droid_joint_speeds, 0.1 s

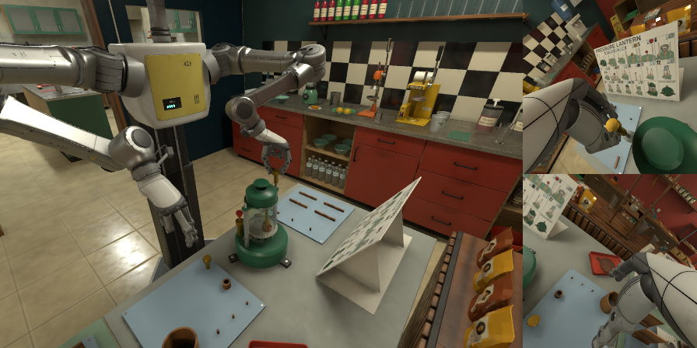R joints 83 80 -127 139 8 -55 114, 494 -287 272, 0 0 -100, 100 1 0, 104, tips 9 -10 133, 25 112 135, 6 113 135, -11 43 72. L joints 87 37 -97 130 63 -105 161, 522 79 306, 1 0 -100, -67 -74 -1, 20, tips 15 -31 134, 26 -67 135, 7 -67 135, -11 -46 60. Torso joints 888. Base. Camera 980 -506 700, -59 65 -48, 74 67 0

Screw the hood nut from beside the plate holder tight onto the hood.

[0.00, 0.00, 0.00, 0.00, 0.00, 0.00, 0.00, 0.00, 0.000, 0.000, 0.000, 0.000, 0.000, 0.000, 0.000, 0.000, 0.000, 0.000, 0.000, 0.000, 0.00, 0.00, 0.00, 0.00, 0.00, 0.00, 0.00, 0.96, 0.000, 0.000, 0.000, 0.000, 0.000, 0.000, 0.000, 0.000, 0.000, 0.000, 0.000, 0.000, 0.000, 0.000, 0.000, 0.00]
